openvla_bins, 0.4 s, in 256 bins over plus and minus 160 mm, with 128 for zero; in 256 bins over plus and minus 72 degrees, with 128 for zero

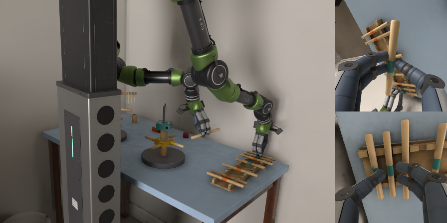R 418 181 1413, -9 97 21, -64 10 -76, 16, tips 0 -17 145, 12 16 147, -12 16 147. L 152 87 1306, 32 93 -17, -23 25 94, 7, tips 0 13 145, 12 -12 146, -12 -12 146. Base. Camera 582, 4 -96 -26

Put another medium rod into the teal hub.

128 143 132 128 128 128 24 128 130 128 128 127 128 128 127 129 128 128 128 128 128 127 0 128 128 128 128 128 128 128 128 128 128 128 128
